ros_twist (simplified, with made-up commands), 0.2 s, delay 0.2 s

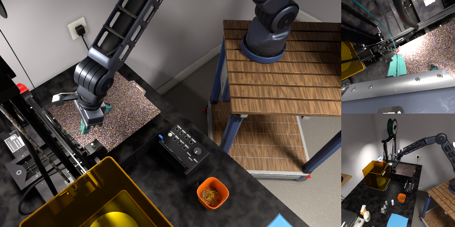R 819 483 269, 31 20 -93, 52 -85 -1, 1. Camera 538 904 1035, 2 -54 -84, -100 -4 0

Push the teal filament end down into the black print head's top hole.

twist: {linear: {x: -0.002, y: 0.008, z: -0.004}, angular: {x: 0.45, y: -0.50, z: 0.15}}
gripper: {position: 0.000}
